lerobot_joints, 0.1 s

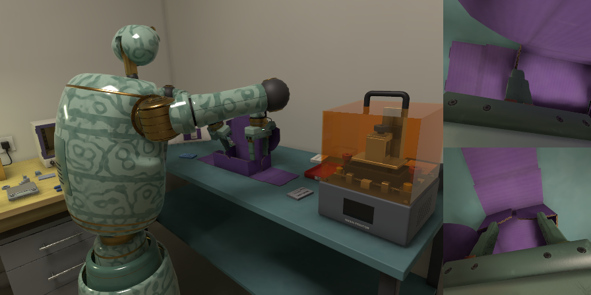R joints 114 28 -106 93 -111 94 -63, 553 -128 79, -1 -1 -100, -99 -13 1, 69. L joints 107 25 -102 111 92 -97 125, 546 81 68, 42 5 -91, 9 -100 -2, 0. Torso joints 194. Base. Camera -166 -934 435, 53 80 -28, 82 -57 -7
{"right_j1.pos": 113.6, "right_j2.pos": 28.2, "right_j3.pos": -105.8, "right_j4.pos": 92.9, "right_j5.pos": -111.0, "right_j6.pos": 94.0, "right_j7.pos": -62.7, "right_grip.pos": 63, "left_j1.pos": 107.3, "left_j2.pos": 25.3, "left_j3.pos": -102.2, "left_j4.pos": 111.1, "left_j5.pos": 91.7, "left_j6.pos": -97.3, "left_j7.pos": 124.8, "left_grip.pos": 0, "t1.pos": 193.7, "forward.pos": 0.0, "left.pos": 0.0, "turn_left.pos": 0.0}

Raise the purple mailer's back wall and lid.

{"right_j1.pos": 112.7, "right_j2.pos": 27.4, "right_j3.pos": -105.9, "right_j4.pos": 91.7, "right_j5.pos": -111.5, "right_j6.pos": 93.0, "right_j7.pos": -62.5, "right_grip.pos": 62, "left_j1.pos": 107.1, "left_j2.pos": 25.3, "left_j3.pos": -102.1, "left_j4.pos": 110.5, "left_j5.pos": 92.3, "left_j6.pos": -96.9, "left_j7.pos": 124.0, "left_grip.pos": 0, "t1.pos": 193.2, "forward.pos": 0.0, "left.pos": 0.1, "turn_left.pos": 0.0}
